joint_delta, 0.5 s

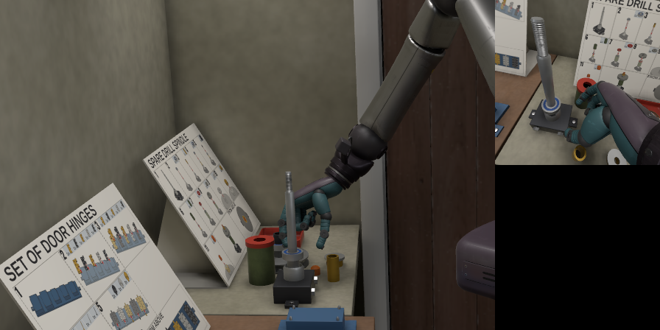R joints 13 42 13 105 66 37 -85, 522 135 88, -26 39 -88, 83 56 0, 34, tips 15 13 124, 16 81 125, 7 43 71, -10 41 61, -21 39 55. Torso joints 674. Base. Camera -563 1080 559, 78 -59 -21, -61 -79 -7

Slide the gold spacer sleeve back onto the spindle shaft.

R542519460484419605444499t501500500i500500500m500500503r500501504l500499503 B500500500
